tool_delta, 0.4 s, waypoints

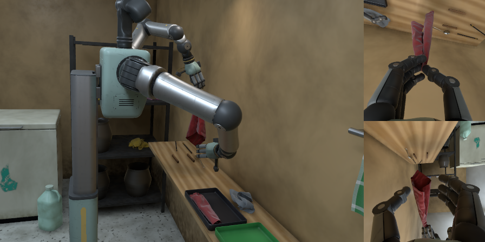R 154 487 1461, -28 34 90, -95 0 -30, 59, tips 0 -39 145, 23 38 146, 0 38 146, -23 38 147. L 100 200 1667, 38 91 17, -41 0 91, 0, tips 0 4 142, 23 -5 145, 0 -11 147, -23 -5 145. Base. Camera 691, 1 23 97, 100 -6 0

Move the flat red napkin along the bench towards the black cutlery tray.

R500500500500500500501t500500500i500500500m500500500r500500500 L501499500478499452500t500497498i500500500m500506498r500500500 B500500500
